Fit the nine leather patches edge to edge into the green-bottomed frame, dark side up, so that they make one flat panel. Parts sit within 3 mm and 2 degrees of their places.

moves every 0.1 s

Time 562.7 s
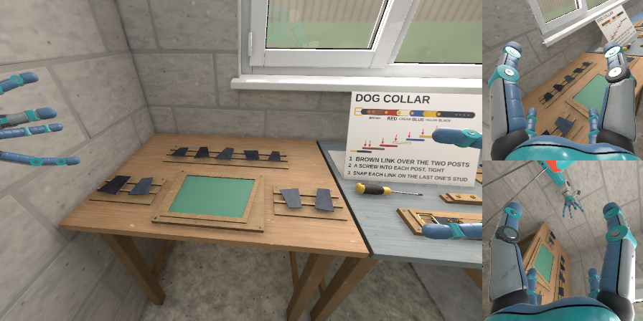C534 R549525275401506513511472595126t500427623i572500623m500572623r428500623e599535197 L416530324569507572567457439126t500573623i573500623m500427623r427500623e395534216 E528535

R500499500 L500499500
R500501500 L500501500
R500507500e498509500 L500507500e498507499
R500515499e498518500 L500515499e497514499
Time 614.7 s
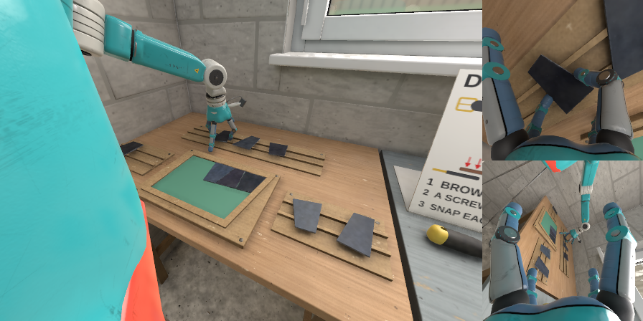C533 R564526249416506555551472581126t500427623i572500623m500572623r428500623e574537158 L483574399508598516592499461046t500530623i591500613m500470623r414500616e425493351 E554534

Lt500494498i495500504r499500499
Li494500504
L499492497501500500500
L498481492503500500500
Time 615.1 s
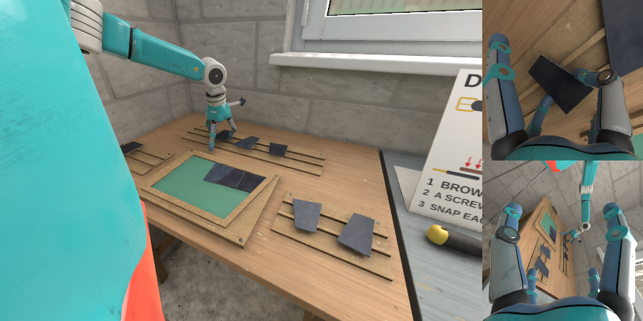C534 R564526249416506555551472581126t500427623i572500623m500572623r428500623e574537158 L483572398508598517592499461045t500529623i584500617m500470623r416500618e424492351 E554534

L495474482508501499500i498500501r497500498
L491474468515502498500
L489478455518503498500i498500501
L488483445514505498500
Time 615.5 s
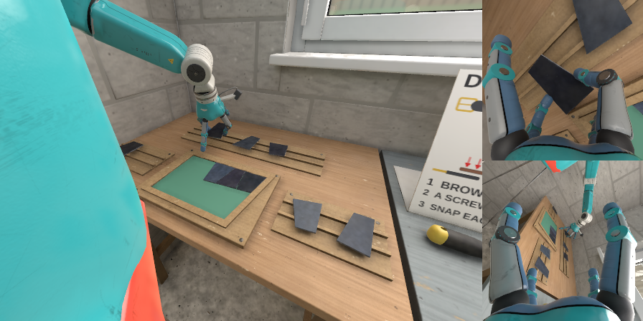C533 R564526249416506555551472581126t500427623i572500623m500572623r428500623e574537158 L479562383511592537591506458045t500529623i583500618m500470623r414500617e413480348 E554534

L488490440507505499500
L487498439498505501500
L487504443489504504500
L489509453477504508500
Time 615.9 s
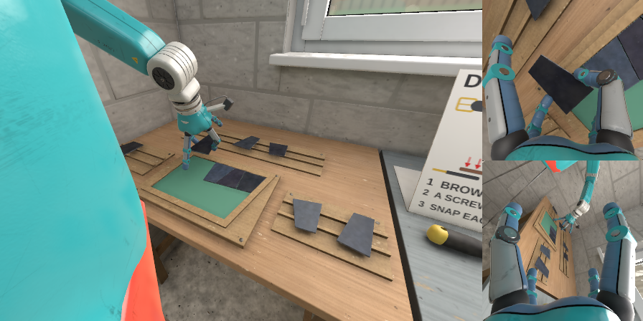C533 R564525249416506555551472581126t500427623i572500623m500572623r428500623e574537158 L474562358511595529587505451045t500529623i582500619m500470623r413500616e407473345 E554534

L492513466470503510500
L496516479474502508500
L498516487482501506500
L499508493491500503500
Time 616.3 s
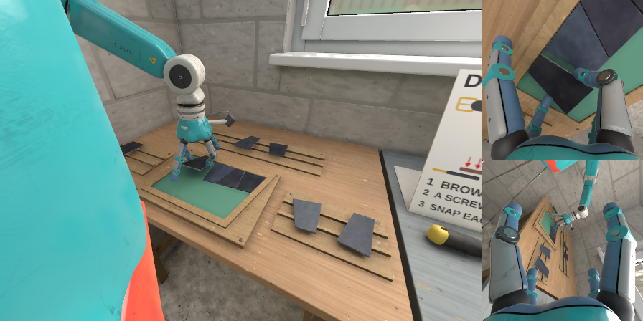C534 R564526249416506555551472581126t500427623i572500623m500572623r428500623e574537158 L472569349500600497586498448045t500529623i582500619m500470623r413500616e409477347 E554534

hold
L500499500
hold
L500500500
L500503500501500499500
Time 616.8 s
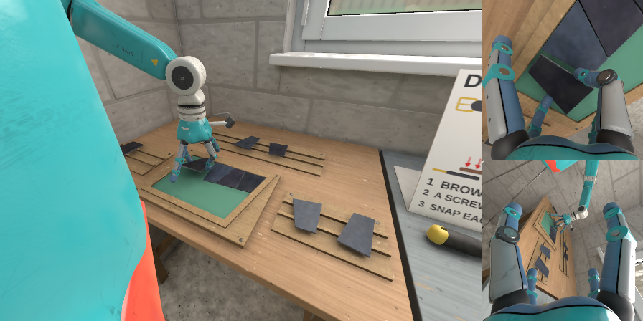C533 R564526249416506555551472581126t500427623i572500623m500572623r428500623e574537158 L472569349500600496586498449045t500529623i582500619m500470623r413500616e410478347 E554534

L500506501501500498500
L501505501
L501502501
L502499501
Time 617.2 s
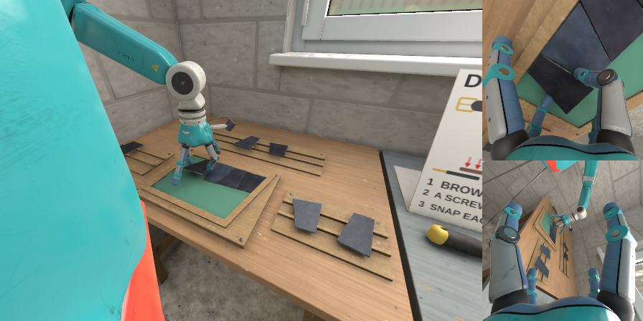C533 R564526249416506555551472581126t500427623i572500623m500572623r428500623e574537158 L472571349502600497586497449045t500529623i582500619m500470623r413500616e410480347 E554534

hold
L501499500
hold
hold
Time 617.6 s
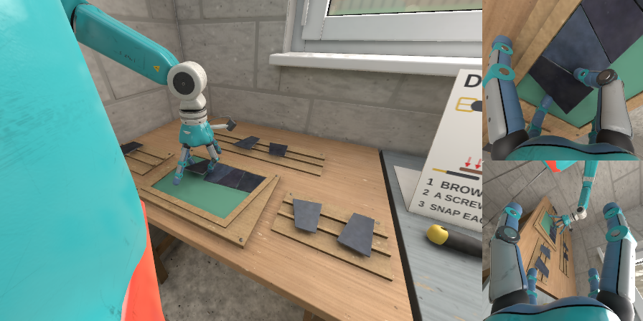C533 R564526249416506555551472581126t500427623i572500623m500572623r428500623e574537158 L473571350502600497586497449045t500529623i582500619m500470623r413500616e410480347 E554534

Li499500501m500507498
Lt500498499i499500500m500503499
Lt500501500i500500499m500499500r499500500
Lt500502500i501500500m500498500
Lt500503500m500497500
Lt500504500m500497500
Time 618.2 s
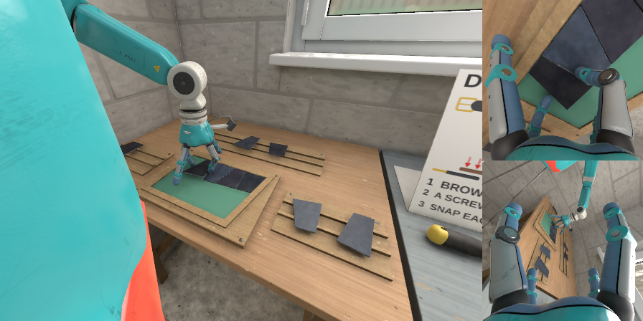C533 R564526249416506555551472581126t500427623i572500623m500572623r428500623e574537158 L473571350502600497586497449051t500532623i583500618m500468623r413500616e410480347 E554534

Li502500498r498500499
Li505500497r494500496
Li506500495m500499500r493500495
Li509500493
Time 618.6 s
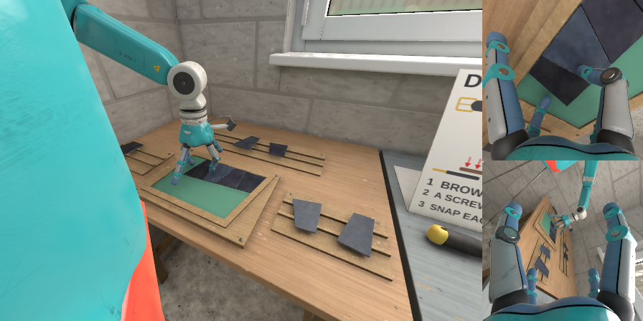C533 R564526249416506555551472581126t500427623i572500623m500572623r428500623e574537158 L473571350502600497586497449055t500535623i587500616m500466623r408500612e410480347 E554534

Li508500494r496500497
Li508500494r497500497
hold
Lt500499500m500501500r498500498
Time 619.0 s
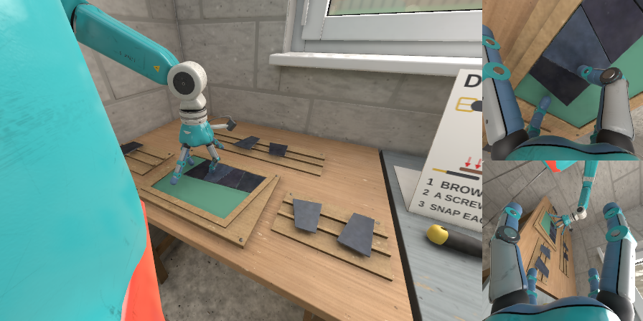C533 R564526249416506555551472581126t500427623i572500623m500572623r428500623e574537158 L473571350502600497586497449055t500535623i596500609m500466623r407500611e410480347 E554534

L504492497502497499500t500497499m500505499r498500498
L509482493503493499500t500499500m500501500r497500497
L514480490504482498500r498500498
L517485488505468496500
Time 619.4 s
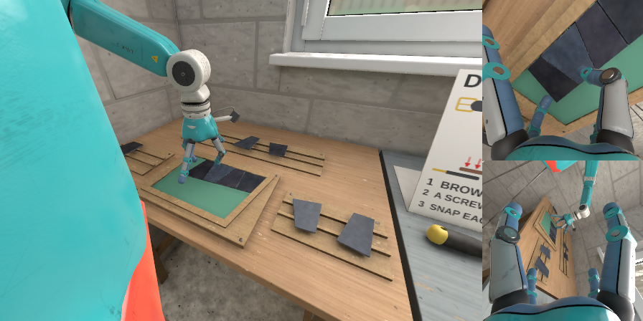C533 R564526249416506555551472581126t500427623i572500623m500572623r428500623e574537158 L477565347504600502594497466052t500533623i596500609m500467623r407500612e410479347 E554534

L518489487505459495500r498500498
L517492487504457494500r498500498
L516493488503456493500r498500498
L516494488502456492500r498500498
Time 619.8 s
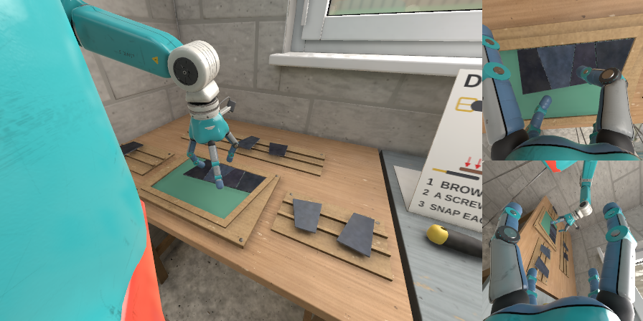C533 R564526249416506555551472581126t500427623i572500623m500572623r428500623e574537158 L485562342509599511595488528053t500534623i596500609m500467623r409500613e411486347 E554534

L517495488500457491500r498500498
L518495487499457490500
L520495486499457490500
L522496484498458489500r496500497
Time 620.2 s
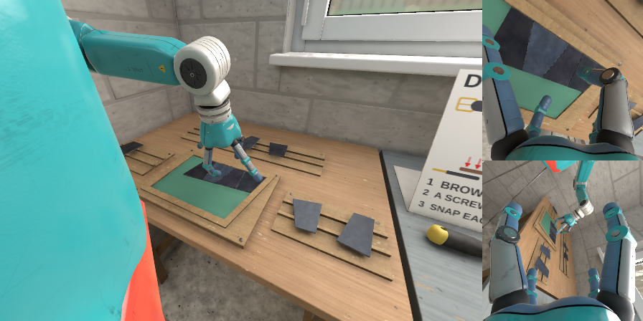C533 R564526249416506555551472581126t500427623i572500623m500572623r428500623e574537158 L493560336514598516557479579053t500534623i596500609m500467623r410500614e414499344 E554534

L525496482496458488500e518538489
L526496482495459488500
L530496480493459489500r497500497
L533496477491460489500r497500497
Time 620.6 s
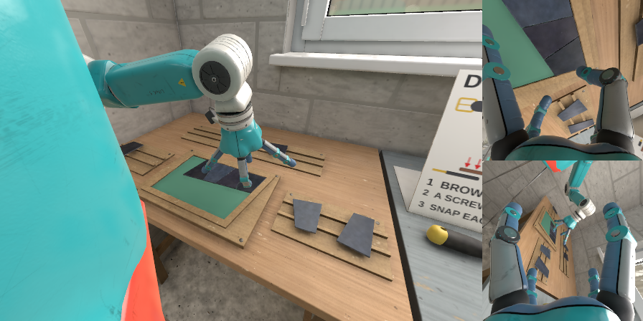C533 R564526249416506555551472581126t500427623i572500623m500572623r428500623e574537158 L505559328520596517498483599053t500534623i596500609m500467623r407500611e424517338 E554534

L537497475491462490500r497500497e541531488
L540497474490462491500e546515499
L542498473490464492500e549510500
L544500471490466492500e549518486
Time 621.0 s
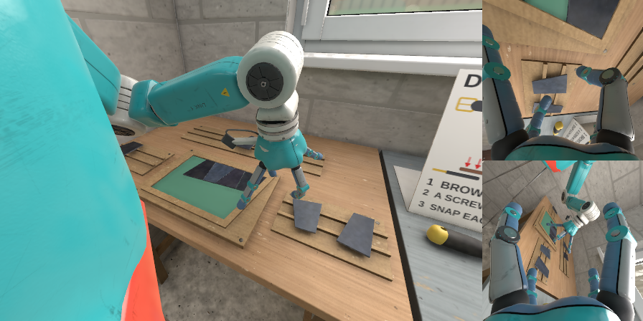C534 R564526249416506555551472581126t500427623i572500623m500572623r428500623e574537158 L523558317524596514446501584053t500534623i596500609m500467623r407500611e443526335 E554534

L547502469491469495500
L549503468492473498500
L548505470495481503500
L545507472498490507500
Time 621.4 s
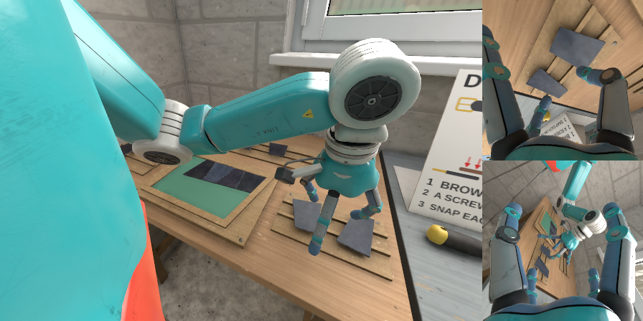C533 R564526249416506555551472581126t500427623i572500623m500572623r428500623e574537158 L543561304518598512421507560053t500534623i596500609m500467623r407500611e467534323 E554534

L536509478501496507500
L524511486502499505500
L512509493501500503500
hold
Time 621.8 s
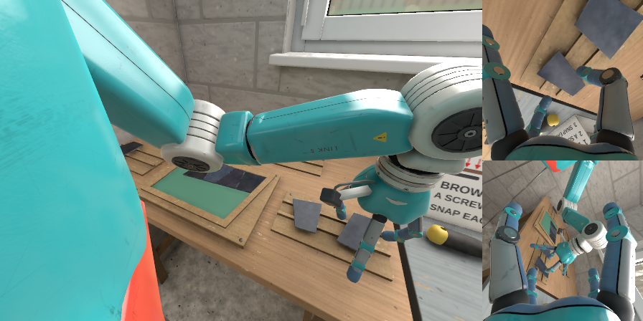C533 R564526249416506555551472581126t500427623i572500623m500572623r428500623e574537158 L552565299511598514419500559053t500534623i596500609m500467623r407500611e481533316 E554534

L501500500
L500499500
hold
L499504500
L499513500500499499500
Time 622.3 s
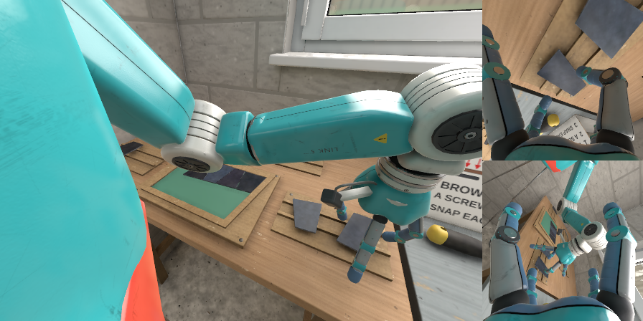C533 R564526249416506555551472581126t500427623i572500623m500572623r428500623e574537158 L553566299511598514419501559053t500534623i596500609m500467623r407500611e481533316 E554534

L500517501
L501514502
L501509501
L500505501
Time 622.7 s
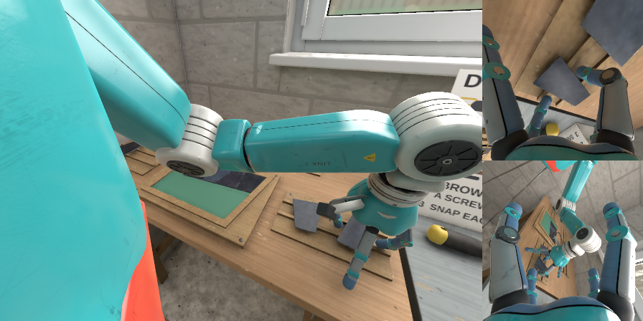C533 R564526249416506555551472581126t500427623i572500623m500572623r428500623e574537158 L553572299512598514419502558052t500534623i596500609m500468622r407500611e480534315 E554534

L499504501
Lm500498501
Lm500497502
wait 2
L498505501501500502500t500495500m500502502
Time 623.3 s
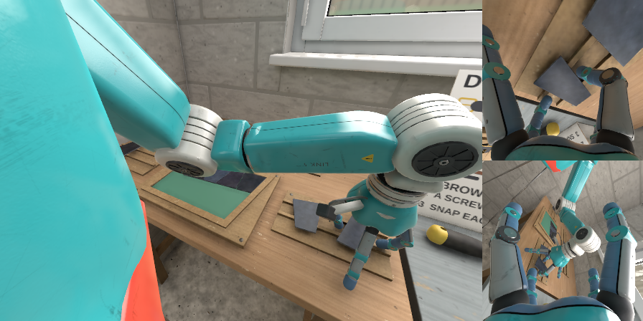C533 R564526249416506555551472581126t500427623i572500623m500572623r428500623e574537158 L553572299513598513419503559052t500534623i596500609m500468622r407500611e480534315 E554534

L497506502501500503500
Lt500495500m500502501
Lt500495500m500503501
L496507502t500495500
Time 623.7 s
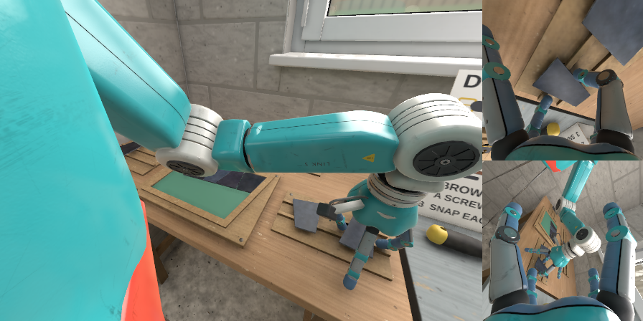C533 R564526249416506555551472581126t500427623i572500623m500572623r428500623e574537158 L554572299513598513419503559045t500528623i596500609m500469622r407500611e480534315 E554534

Lt500495500
Lt500495500
Lt500499500m500499502
L496505502t500499499m500501500r498500498
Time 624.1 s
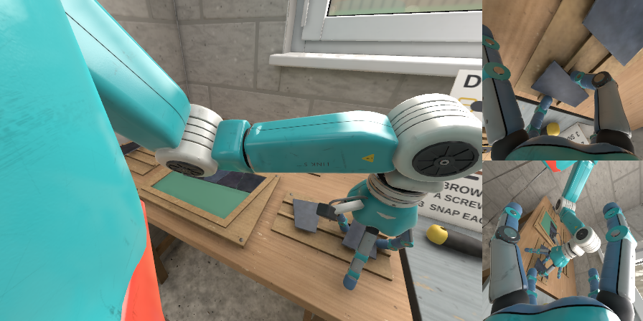C533 R564526249416506555551472581126t500427623i572500623m500572623r428500623e574537158 L553572299513598513419503559042t500524623i596500609m500468622r407500611e480534315 E554534

L498500500t500500499m500501500r499500499
L500494498t500501500m500501500r499500500
L502492497501498502500t500503500m500499500
L503491498501496501500t500509501m500495501
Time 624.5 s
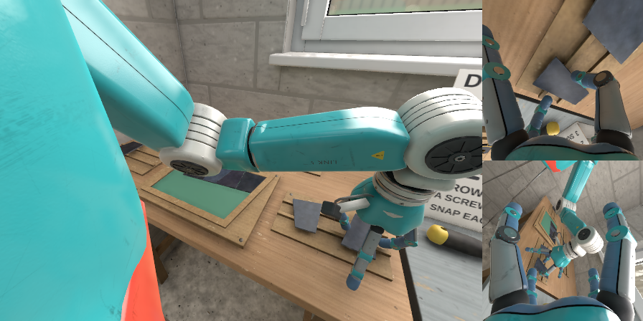C533 R564526249416506555551472581126t500427623i572500623m500572623r428500623e574537158 L554571298510599514418500557044t500525623i596500609m500468622r407500611e481533315 E554534

L503494499501496501500t500510500m500496501r498500498
L502497500500497501500t500507500m500499501r497500498
hold
hold
hold
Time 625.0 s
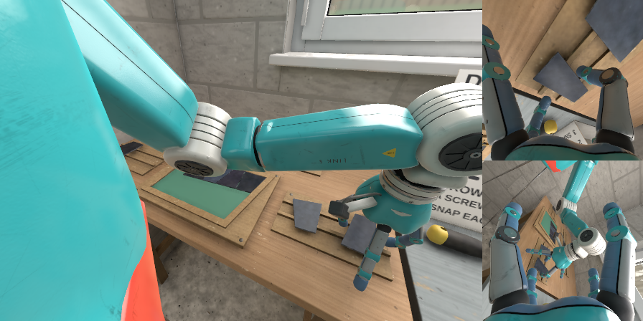C533 R564526249416506555551472581126t500427623i572500623m500572623r428500623e574537158 L554570298508599514416499554054t500534623i596500609m500466623r404500609e483533314 E554534

L500499500500500499500
L500499501500500498500
L499504502500499498500
L500509502
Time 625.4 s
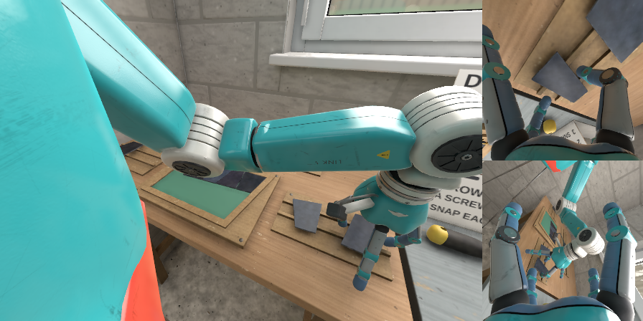C533 R564526249416506555551472581126t500427623i572500623m500572623r428500623e574537158 L555571299510598514415501553054t500534623i596500609m500466623r404500609e482533314 E554534

L500509501
L500504500
hold
L500499500
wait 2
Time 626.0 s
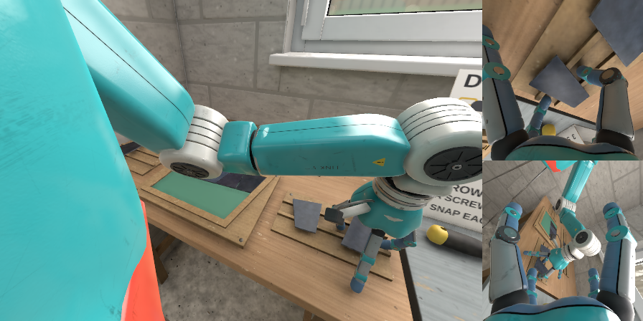C533 R564526249416506555551472581126t500427623i572500623m500572623r428500623e574537158 L555573299510598514415501553054t500534623i596500609m500466623r404500609e482534313 E554534

hold
Lt500495500m500504500
hold
Lt500495500m500504500
Lt500495500m500504500
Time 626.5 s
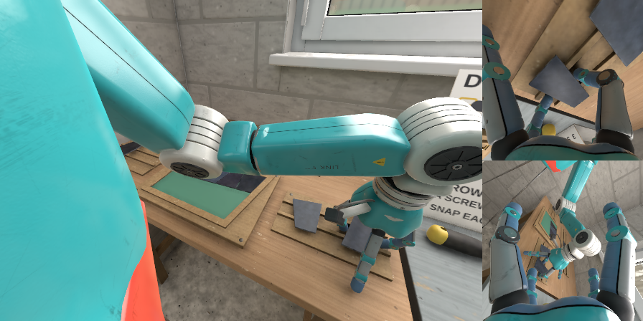C533 R564526249416506555551472581126t500427623i572500623m500572623r428500623e574537158 L555573299510598514415501553045t500529623i596500609m500470623r404500609e482534314 E554534

Lt500495500m500504500
Lt500495500m500504500
Lt500497499m500504499
Lt500495498i497500502m500508498r503500503
Li495500504m500508497r505500504
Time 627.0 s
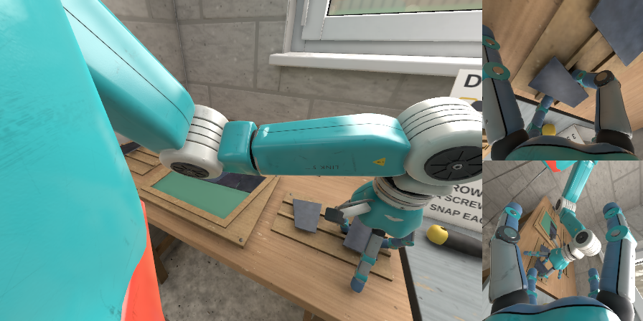C533 R564526249416506555551472581126t500427623i572500623m500572623r428500623e574537158 L555573299510598514415501553042t500526623i594500610m500471623r405500610e482534314 E554534

Lt500494498i495500504m500510497r505500504
Li495500504r505500504
Li495500504m500509498r505500504
Li495500504m500508498r505500504
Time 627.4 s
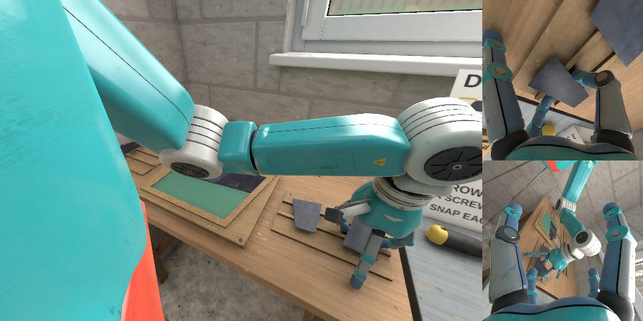C533 R564526249416506555551472581126t500427623i572500623m500572623r428500623e574537158 L555573299510598514415501553041t500526623i589500615m500471623r411500615e482534314 E554534

L496494502i495500504
L491484505500501499500i497500502r501500500
L480478511499501497500i499500500
L466478519498501494500i502500499
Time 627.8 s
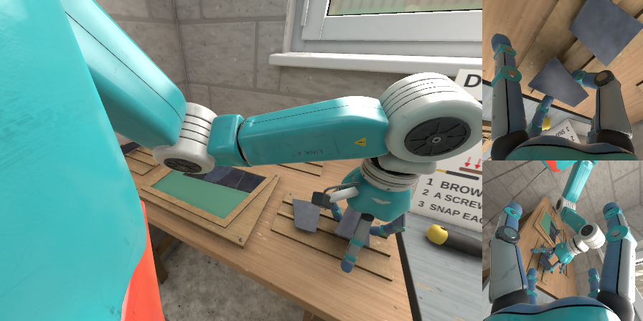C533 R564526249416506555551472581126t500427623i572500623m500572623r428500623e574537158 L549567303514598513416504554041t500526623i583500618m500471623r415500618e478534317 E554534

L456482526500505494500
L451485529503512495500
L450488530505519497500
L450491529507523500500
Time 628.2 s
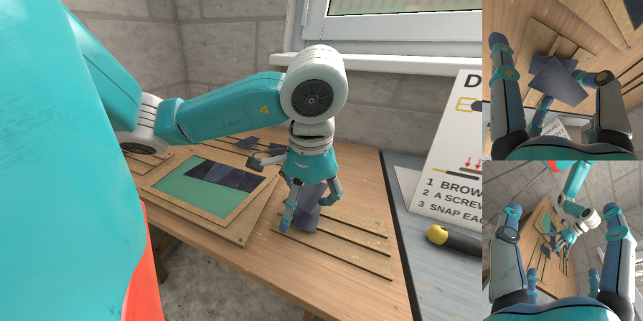C533 R564526249416506555551472581126t500427623i572500623m500572623r428500623e574537158 L529561316523596515429507571041t500526623i586500617m500471623r416500618e454532328 E554534

L450494530509527504500
L452495529509528507500
L454496528509530508500
L456498527509532509500e455453522
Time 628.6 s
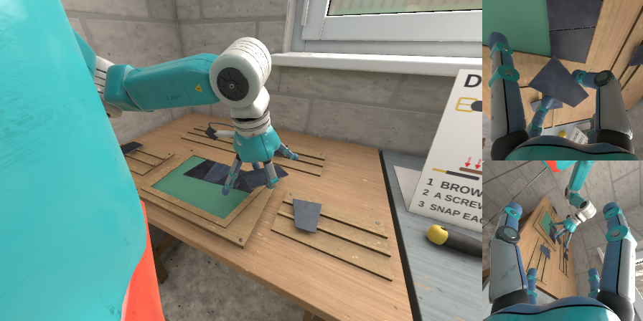C533 R564526249416506555551472581126t500427623i572500623m500572623r428500623e574537158 L509560328522596519466490593041t500526623i586500617m500471623r416500618e431519339 E554534

L458499526509534511500
L461499524509536512500
L463500523508538512500
L466500521507538512500
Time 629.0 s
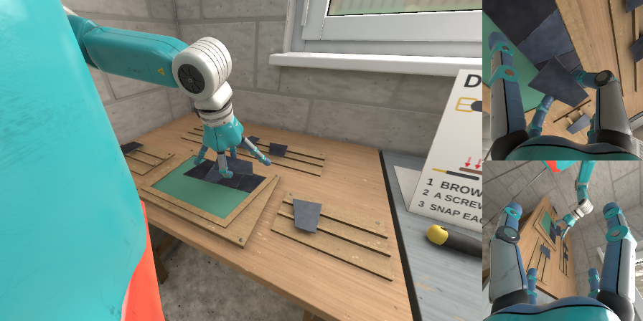C533 R564526249416506555551472581126t500427623i572500623m500572623r428500623e574537158 L492560338517596521521476595041t500526623i586500617m500471623r416500618e416497346 E554534

L469501519506539512500
L473501517504540513500
L475501515503541513500
L478501514502541512500
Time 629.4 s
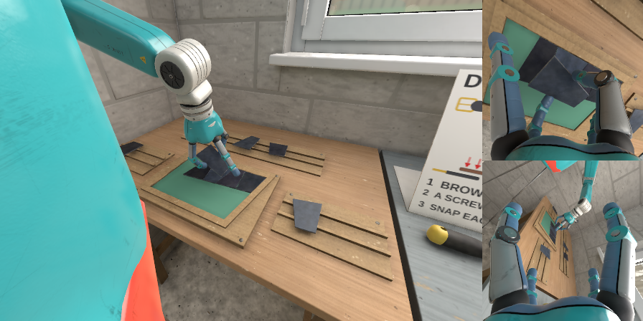C533 R564526249416506555551472581126t500427623i572500623m500572623r428500623e574537158 L481561345511597519574479563041t500526623i586500617m500471623r416500618e410481347 E554534

L479502513500541511500
L481502512499541510500
L482502511498542510500
L483503511497542509500
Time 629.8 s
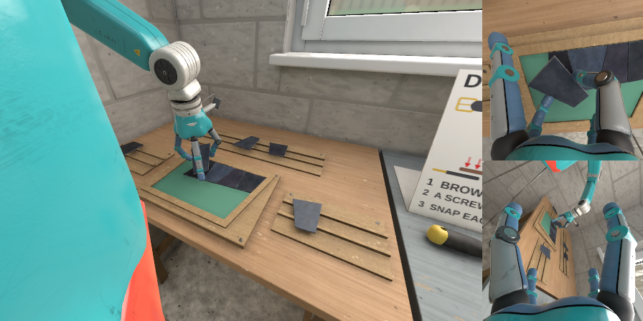C533 R564526249416506555551472581126t500427623i572500623m500572623r428500623e574537158 L473563350507599513599492509041t500526623i586500617m500471623r416500618e409470347 E554534

L482504511496542507500
L481505512495541506500
L482508511495534505500
L485512509495522503500
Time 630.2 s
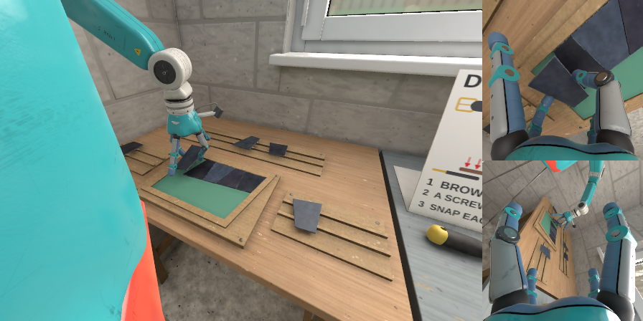C533 R564526249416506555551472581126t500427623i572500623m500572623r428500623e574537158 L466566355503600504590498457041t500526623i586500617m500471623r416500618e408466346 E554534

L490511506496512501500
hold
hold
hold
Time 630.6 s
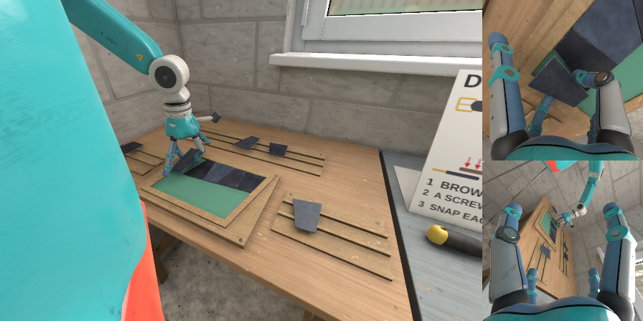C533 R564526249416506555551472581126t500427623i572500623m500572623r428500623e574537158 L464569356503600501587498451041t500526623i586500617m500471623r416500618e408467346 E554534

L500502500500500501500
L500505501500501502500
L500504501
L500502500500500501500
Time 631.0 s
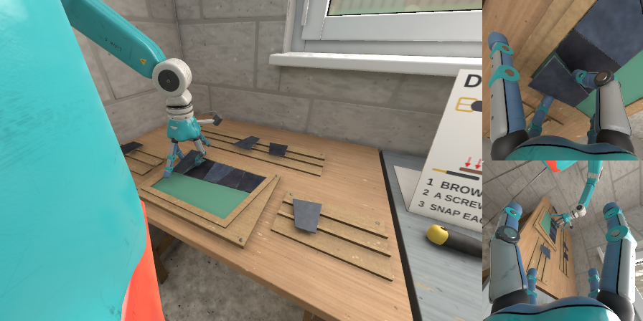C533 R564526249416506555551472581126t500427623i572500623m500572623r428500623e574537158 L464571356501600501587499450041t500526623i586500617m500471623r416500618e409469347 E554534

hold
hold
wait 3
Lt500497499i501500499m500505499r498500499
Lt500501500i501500500m500501500r499500500
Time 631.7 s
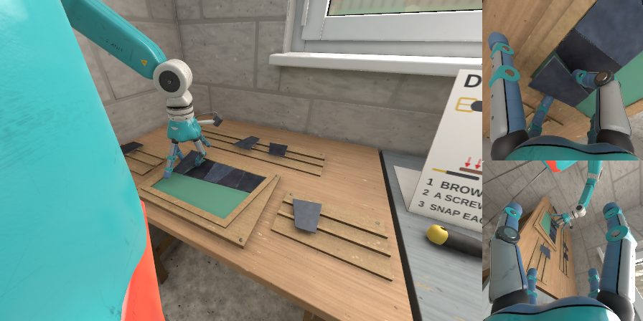C533 R564526249416506555551472581126t500427623i572500623m500572623r428500623e574537158 L464571356501600501587500451042t500526623i586500617m500471623r416500618e409470347 E554534

Lt500502500m500498500
Lt500503500i501500499m500497500
Lt500503500m500496500r501500500
Lt500504500r500500501
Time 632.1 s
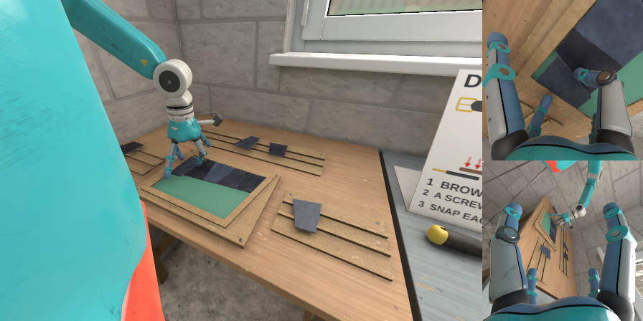C533 R564526249416506555551472581126t500427623i572500623m500572623r428500623e574537158 L464571356501600501587500451048t500530623i586500616m500468623r417500619e409470347 E554534

Li505500496m500499500r493500495
Li507500494r490500493
Li508500494r494500496
Li506500495
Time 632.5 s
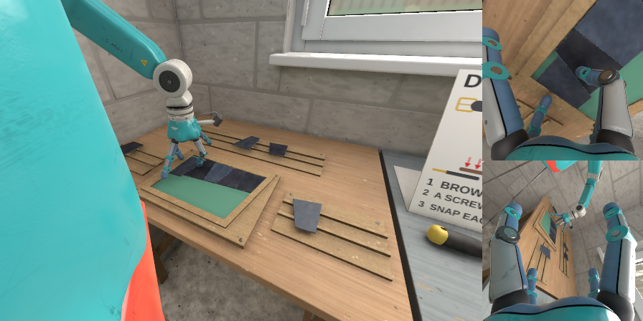C533 R564526249416506555551472581126t500427623i572500623m500572623r428500623e574537158 L464571356501600501587500451052t500532623i594500611m500467623r409500613e409470347 E554534

Li504500497r496500497
Lr495500496
Li502500498r495500496
L496495497
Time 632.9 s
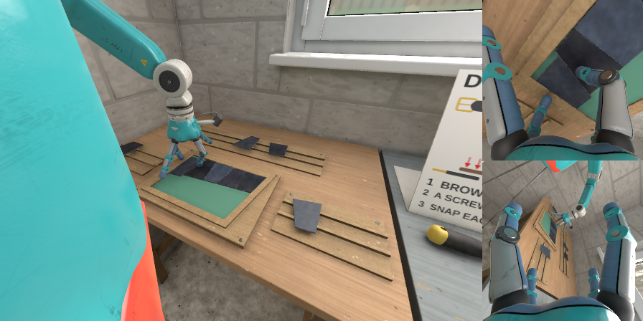C533 R564526249416506555551472581126t500427623i572500623m500572623r428500623e574537158 L464571356501600501587500451052t500532623i595500610m500467623r405500610e409470347 E554534

L490487491501500502500
L482485484502500504500i502500498
L473491477503501505500
L472500477502501505500
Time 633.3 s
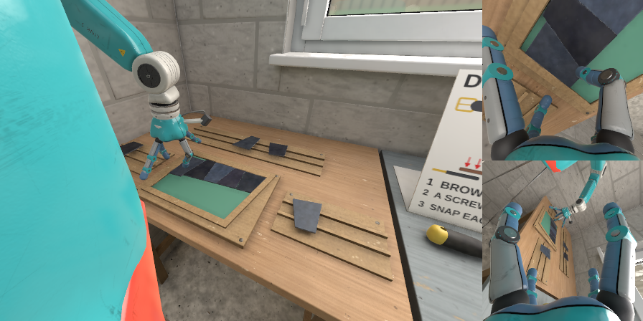C533 R564526249416506555551472581126t500427623i572500623m500572623r428500623e574537158 L455567349495600504586506450052t500532623i594500610m500467623r405500610e407462345 E554534

L478507483501500504500
L488509490501500502500
L495505496
hold
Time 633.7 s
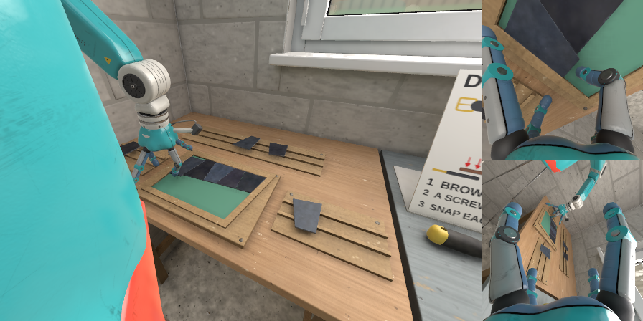C533 R564526249416506555551472581126t500427623i572500623m500572623r428500623e574537158 L450570345493600505586509450052t500532623i594500610m500467623r405500610e406462344 E554534

hold
hold
L500502500
L500505500499500501500
L500504501
